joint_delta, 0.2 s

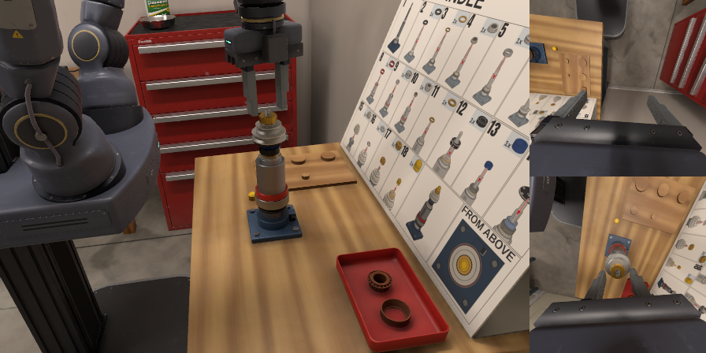R joints -9 12 -1 103 -21 69 87, 414 -225 251, 0 0 -100, 94 33 0, 42. L joints -14 17 3 83 -20 86 20, 452 185 342, 0 0 -100, 0 100 0, 110. Torso joints 503. Base. Camera 337 -831 481, 9 85 -52, 99 -14 -5

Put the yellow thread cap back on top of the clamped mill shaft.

R502492514483502528407500 B500500500
